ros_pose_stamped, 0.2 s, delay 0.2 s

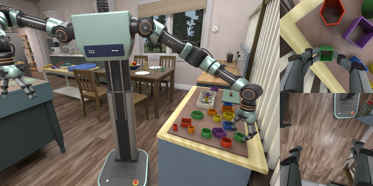R 363 -368 309, 0 0 -100, 0 100 0, 126, tips 0 -75 146, 12 74 147, -12 74 147. L 276 722 44, 0 0 -100, -86 -51 0, 33, tips 0 26 146, 12 -25 147, -12 -25 147. Base. Camera 919 289 534, -92 -12 -36, -10 99 -5
right_pose: {position: {x: 0.3630, y: -0.3676, z: 0.3093}, orientation: {x: 0.000, y: -1.000, z: 0.000, w: 0.001}}
right_gripper: {position: 0.1261}
right_thumb: {thumb_x: 0.0000, thumb_y: -0.0749, thumb_z: 0.1456}
right_index: {index_x: 0.0115, index_y: 0.0737, index_z: 0.1467}
right_middle: {middle_x: -0.0115, middle_y: 0.0737, middle_z: 0.1467}
left_pose: {position: {x: 0.2755, y: 0.7217, z: 0.0444}, orientation: {x: 0.868, y: -0.497, z: 0.002, w: 0.001}}
left_gripper: {position: 0.0331}
left_thumb: {thumb_x: 0.0000, thumb_y: 0.0256, thumb_z: 0.1459}
left_index: {index_x: 0.0115, index_y: -0.0247, index_z: 0.1470}
left_middle: {middle_x: -0.0115, middle_y: -0.0246, middle_z: 0.1465}
base: {forward: 0.0000, left: 0.0000, turn_left: 0.000}

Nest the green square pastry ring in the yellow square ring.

right_pose: {position: {x: 0.3628, y: -0.3677, z: 0.3092}, orientation: {x: 0.000, y: -1.000, z: 0.000, w: 0.001}}
right_index: {index_x: 0.0115, index_y: 0.0736, index_z: 0.1468}
right_middle: {middle_x: -0.0115, middle_y: 0.0736, middle_z: 0.1468}
left_pose: {position: {x: 0.2755, y: 0.7216, z: 0.0388}, orientation: {x: 0.868, y: -0.496, z: -0.001, w: -0.001}}
left_gripper: {position: 0.0168}
left_thumb: {thumb_x: 0.0000, thumb_y: 0.0154, thumb_z: 0.1425}
left_index: {index_x: 0.0115, index_y: -0.0174, index_z: 0.1445}
left_middle: {middle_x: -0.0115, middle_y: -0.0170, middle_z: 0.1443}
base: {forward: -0.0002, left: 0.0000, turn_left: 0.000}
